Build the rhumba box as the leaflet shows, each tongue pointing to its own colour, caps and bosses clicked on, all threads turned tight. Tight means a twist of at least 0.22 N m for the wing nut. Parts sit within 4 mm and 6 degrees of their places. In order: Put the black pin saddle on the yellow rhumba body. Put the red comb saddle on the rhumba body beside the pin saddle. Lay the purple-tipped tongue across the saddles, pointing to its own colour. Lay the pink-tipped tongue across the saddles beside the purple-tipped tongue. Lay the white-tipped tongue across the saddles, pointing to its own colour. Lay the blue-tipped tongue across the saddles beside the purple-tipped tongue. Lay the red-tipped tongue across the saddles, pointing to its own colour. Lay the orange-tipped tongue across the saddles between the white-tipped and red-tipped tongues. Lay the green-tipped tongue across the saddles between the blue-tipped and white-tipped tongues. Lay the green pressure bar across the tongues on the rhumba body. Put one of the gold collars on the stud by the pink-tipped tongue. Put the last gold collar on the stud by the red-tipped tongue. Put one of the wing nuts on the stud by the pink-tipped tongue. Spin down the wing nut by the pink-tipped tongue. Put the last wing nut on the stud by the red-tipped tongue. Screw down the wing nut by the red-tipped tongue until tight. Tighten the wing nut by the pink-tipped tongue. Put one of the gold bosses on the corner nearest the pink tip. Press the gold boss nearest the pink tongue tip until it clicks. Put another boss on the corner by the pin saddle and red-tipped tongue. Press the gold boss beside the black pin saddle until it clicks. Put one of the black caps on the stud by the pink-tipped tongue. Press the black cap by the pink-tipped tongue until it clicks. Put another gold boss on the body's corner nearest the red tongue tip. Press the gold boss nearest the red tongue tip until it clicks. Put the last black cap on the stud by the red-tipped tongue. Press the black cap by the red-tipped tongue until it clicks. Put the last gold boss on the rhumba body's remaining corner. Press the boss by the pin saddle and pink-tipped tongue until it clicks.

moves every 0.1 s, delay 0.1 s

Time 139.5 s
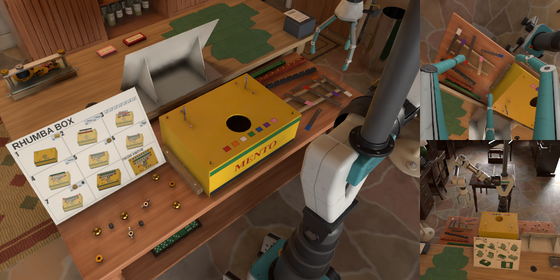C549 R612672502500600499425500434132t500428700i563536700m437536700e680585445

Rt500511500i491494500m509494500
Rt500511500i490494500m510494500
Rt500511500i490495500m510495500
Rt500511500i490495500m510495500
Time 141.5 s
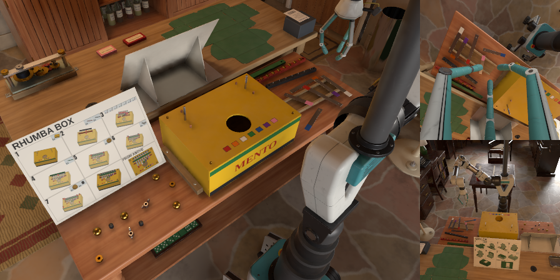C549 R613672504499600500426499433041t500473699i523514699m477514699e680586446

R522511527502492507500e525540508
R525516531502491507500e525546510
R526523534503488507500e524552514
R525530537502486507500e521558518
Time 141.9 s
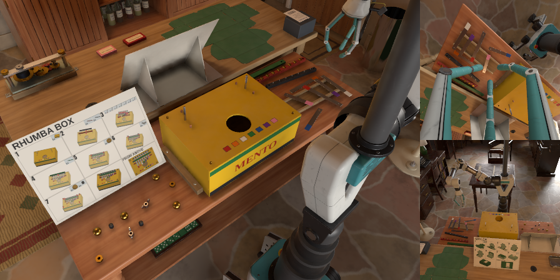C549 R619675513491600501432495427041t500473699i523514699m477514699e687596448

R522537538502483507500e517563522
R517544539502481507500e511565525
R509549540502478506500e503566530
R501553539502476504500e494565535
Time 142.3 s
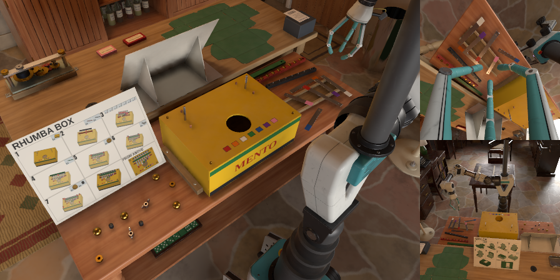C549 R625687526482598500447491416041t500473699i523514699m477514699e693614453

R491554538502473502500e486563538
R482553537503471501500e477557542
R474550536504469499500e469550545
R468544535504468498500e463543544
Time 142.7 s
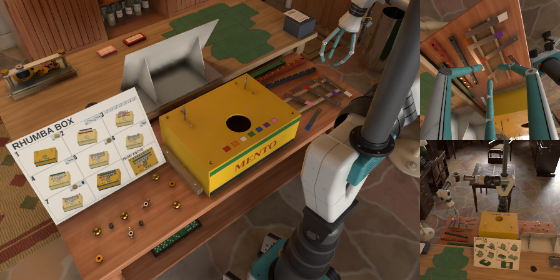C549 R624702536479598497470490405041t500473699i523514699m477514699e690634465

R464537533505468496500
R462529532505469495500e454527542
R462520530505470493500e452516538
R464511530506471492500e452505535
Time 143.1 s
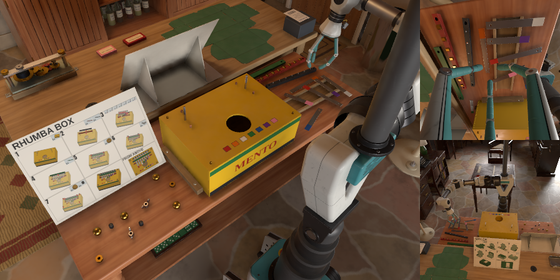C549 R613717548484599494507495400041t500473699i523514699m477514699e678647478

R465503529506472492500e453500531
R471498525506476492500e459497525
R476495520506480493500e466495520
R481493517505484493500e470495516
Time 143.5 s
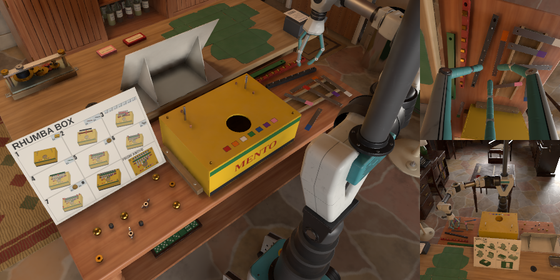C549 R604719557493600496533498405041t500473699i523514699m477514699e664648488

R486493513504488495500e477494512
R491493508503492496500
hold
hold
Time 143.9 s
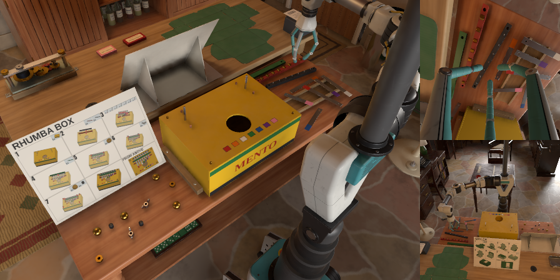C549 R599718562500600500547500412041t500473699i523514699m477514699e656646492

hold
R500499499500500500500
hold
hold
R500490498
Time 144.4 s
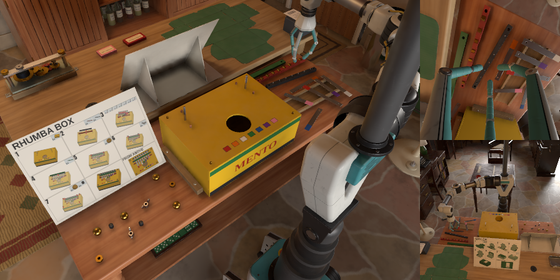C549 R599717563500600500548500412041t500473699i523514699m477514699e655645492

R500486498
R500498498
R500519498
R500539498
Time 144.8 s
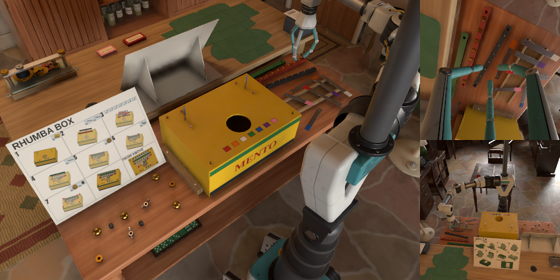C549 R599716562500600500548500412041t500473699i523514699m477514699e655645492

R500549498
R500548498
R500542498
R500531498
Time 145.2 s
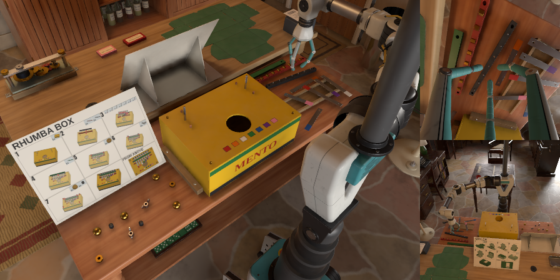C549 R599730562500600500548500412041t500473699i523514699m477514699e655649493

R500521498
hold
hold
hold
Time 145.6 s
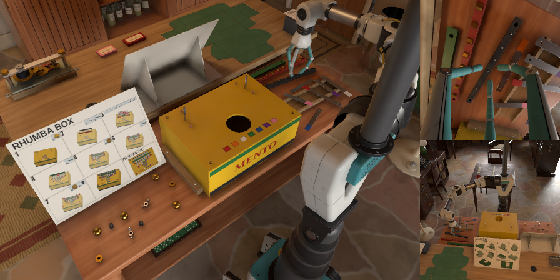C549 R599737562500600500548500412041t500473699i523514699m477514699e654652493

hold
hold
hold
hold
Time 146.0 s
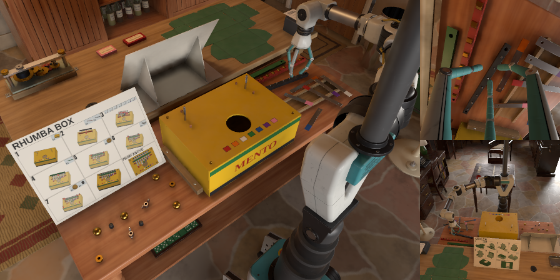C549 R599738562500600500548500412041t500473699i523514699m477514699e654652493

hold
hold
R495494495
R490491491
R481490483
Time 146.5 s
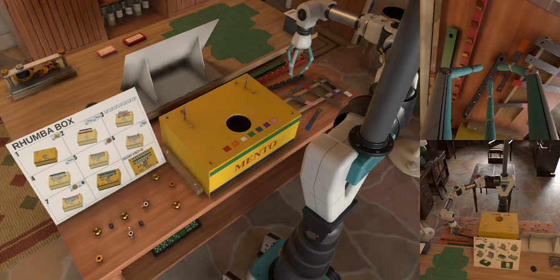C549 R599738562500600500548500412041t500473699i523514699m477514699e655652493

R474492476
R470496473
R471499475
R479504482
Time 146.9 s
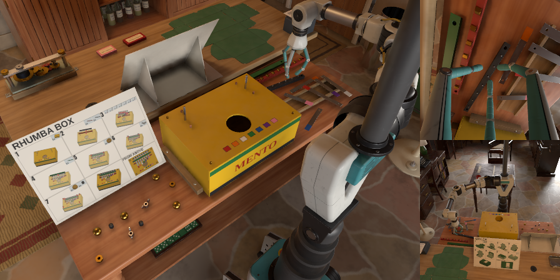C549 R592735556500600500548500412041t500473699i523514699m477514699e654651493

R488507489
hold
R499503497
R500500498500501500500
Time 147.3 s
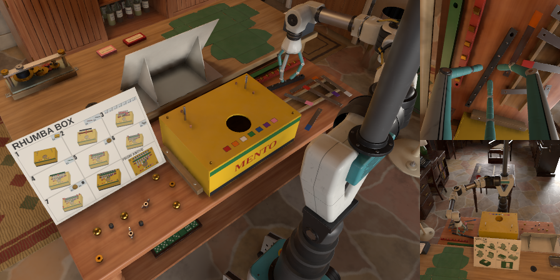C549 R587737552500600500548500412041t500473699i523514699m477514699e653652493

hold
hold
hold
hold
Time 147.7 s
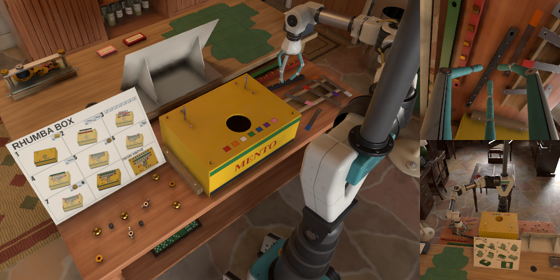C549 R587738552500600500547500412041t500473699i523514699m477514699e653652493

R497494496
R493490493
R487491488
R484495485
R486502487e495499502
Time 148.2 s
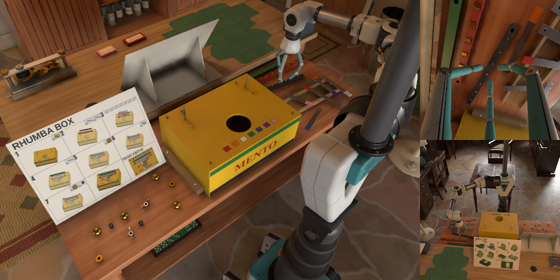C549 R584736550500600500547500412041t500473699i523514699m477514699e653652493

R491505492
R496505495
hold
R500500498
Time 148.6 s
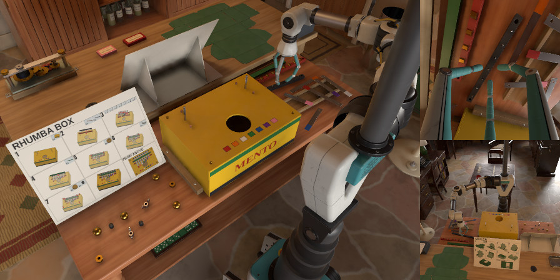C549 R582738548500600500547500412041t500473699i523514699m477514699e652651494

hold
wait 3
R499505499
R499513498500499501500
R499519498
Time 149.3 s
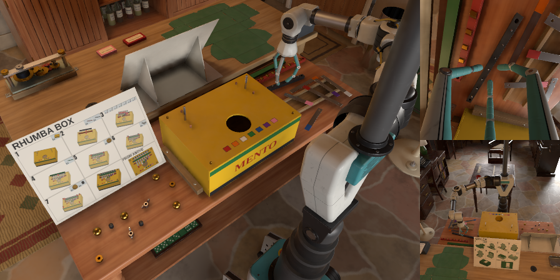C549 R582738548500600500547500412041t500473699i523514699m477514699e652651494

R499521498
R500518498
R500513499
R500507499
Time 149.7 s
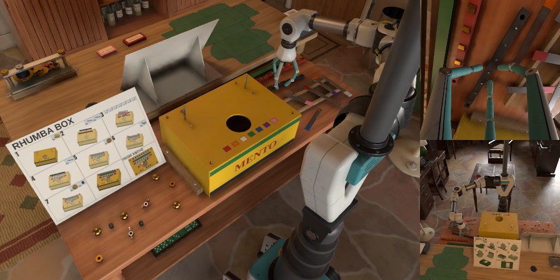C549 R581744548500600500548500412041t500473699i523514699m477514699e651654494

hold
hold
R500499499t500502500i498499500m502499500
R500497499t500504500i496498500m504497500
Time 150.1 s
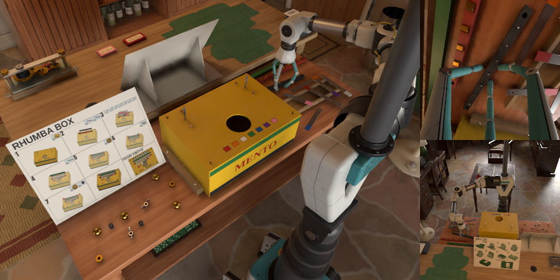C549 R581746548500600500548500412041t500473699i523514699m477514699e651654494

R500496499t500504500
Rt500504500i497498500m504498500
Rt500504500i497498500m504498500
Rt500504500i497498500m504498500
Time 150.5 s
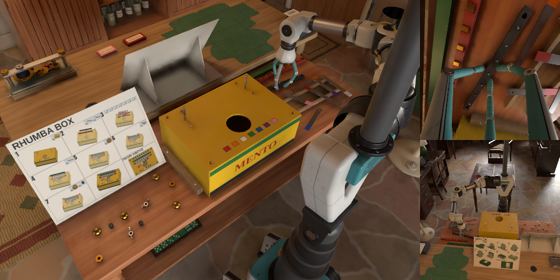C549 R581746548499600500548500412031t500479699i519511699m482511699e651654494

Rt500504500i497498500m504497500
Rt500504500i497498500m504497500
Rt500499500i497498500m499500500
Ri496497500
R500497498i496497500
R500488498i500499500
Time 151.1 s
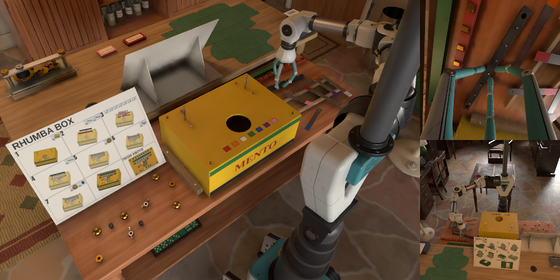C549 R581745548499600500548500412025t500480700i515510699m484510700e651654494

R500476498t500506498i496497498m507496498
R500459499t500512496i489493495m514492495
R500445498t500514495i484490493m517490493
R498433497t500510497i487493495m512493495
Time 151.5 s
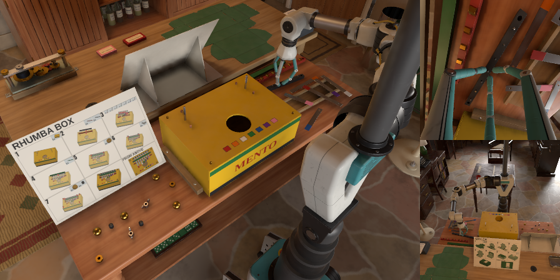C549 R581742548499600500548500412017t500483698i511507698m488507698e652652493

R496427495t500493504i506504504m494504504
R489425490t500495504i503503504m497503504
R482427485500499499500t500498503i501502503
R471434476500498499500t500503501i498499501m502499501e485481506
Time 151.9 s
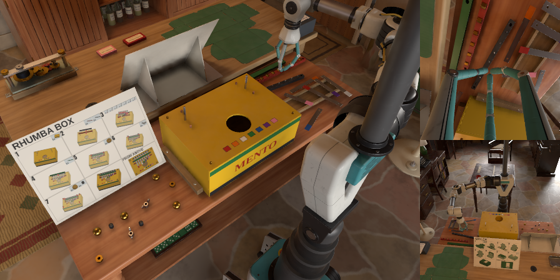C549 R580719547499600500548501412008t500487699i508504698m492505698e653647493

R462442469500497499500t500505500i496498500m503498500
R453454462500497500500t500505500i496498500m504498500
R447464458500497500500t500505500i496498500m504498500
R443475455499497500500t500505500i497498500m504498500
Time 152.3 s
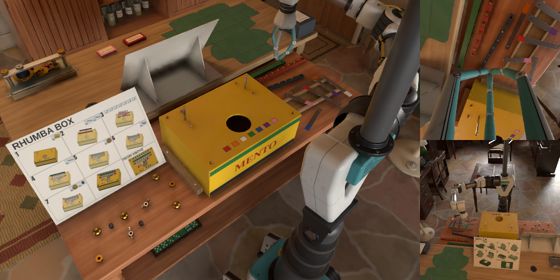C549 R570700539499600500550501413001t500492700i505503700m494503699e647641496

R441483453499497500500t500505499i494496498m505497498
R439488452499496500500t500506498i492495497m507496497
R439489451500496500500m507496497e456493508
R439490451500496500500
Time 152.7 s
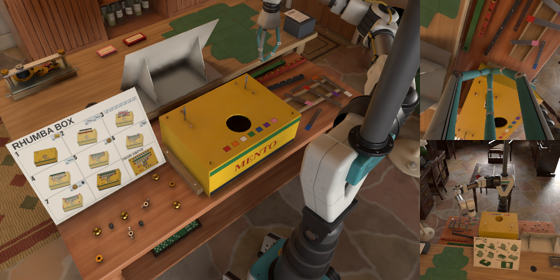C549 R552694525500600500553500415000t500494700i504503700m495503700e635639499

R439490451500497500500
R439491451500497500500
R439491451500497500500
R439490451500496500500
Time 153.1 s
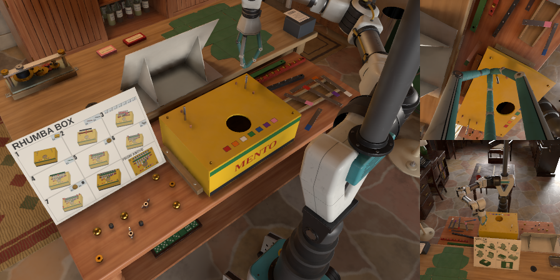C549 R533691510500600500556500417000t500494700i504503700m495503700e619637501

R440492451
R441500453500497501500
R445512456500497501500
R458527466
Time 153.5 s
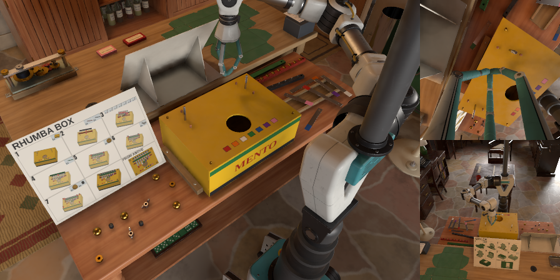C549 R514689496500600500559500419000t500494700i504503700m495503700e600635500

R473537477t500505498
R486536488i493496497
R495528494
R499516497
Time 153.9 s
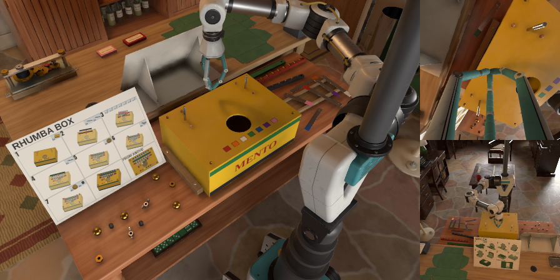C549 R503699487500600500561500421000t500494700i504503700m495503700e590640498

R500507498
R500502499500499500500
hold
hold
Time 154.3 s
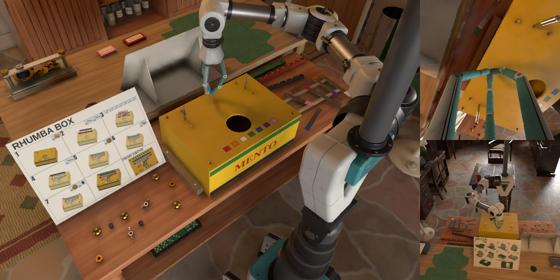C549 R502703487500600500561500421000t500494700i504503700m495503700e590642498

R500499498500500500500
Rm506496497
Rt500504498
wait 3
R501499500501500497500
R502499501502500495500
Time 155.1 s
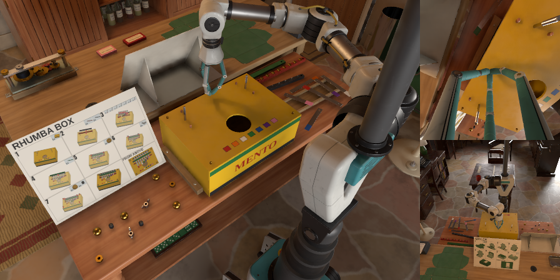C549 R502703486500600500561500421000t500494700i504503700m495502700e590642498

R502499501502500495500
hold
hold
hold
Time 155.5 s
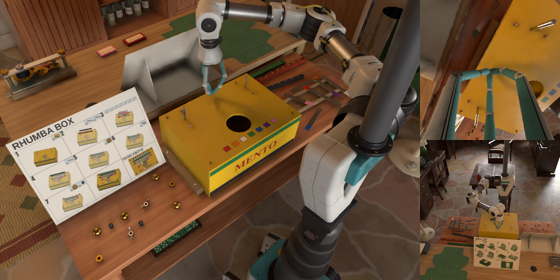C549 R503703487504600501561498421000t500494700i504503700m495502700e588641497

R500499499
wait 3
R500489499t500504498i494497497m505497498
R501479499t500498499i500500498m499500499
R506464503t500487500i512507500m489506500
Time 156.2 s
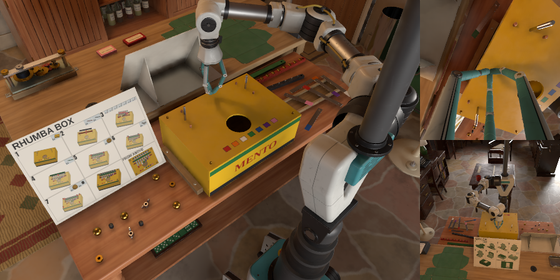C549 R503702487505600501561498421000t500494699i504503700m494502700e588641497

R515456509t500480500i519511500m482510500e512477502
R528460520500501500500t500483500i517510500m484510500
R541471530500502501500t500492500
R551487537500503501500i503502500
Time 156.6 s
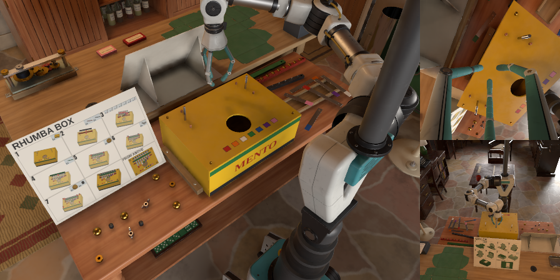C549 R508690491504600502561499421040t500473699i523513699m477513699e591635498

R556497541500503501500
R558504542500504501500m501500500
R558507542t500501500i499499500
R558508542500503500500
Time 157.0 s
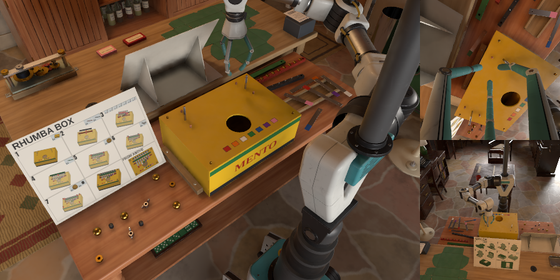C549 R525689505503600501558499419043t500472699i524514699m476514699e608635501

R557508542500503500500
R557507542500504500500
R557508543500504501500
R558508543
